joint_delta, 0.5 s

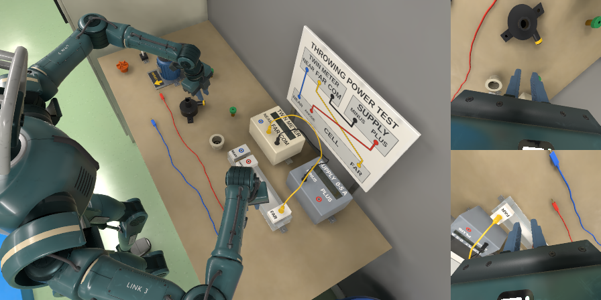R joints 93 50 -100 102 80 -77 -14, 503 -240 159, 18 -3 -98, -90 39 -18, 21. L joints 93 39 -102 83 85 -74 -21, 568 228 151, 17 4 -98, 90 40 17, 21. Torso joints 424. Base. Camera 287 -506 1031, 23 46 -85, 88 -47 -1

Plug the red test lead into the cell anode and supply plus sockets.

R527341400481493385546500 L528588404601422407430500 T494
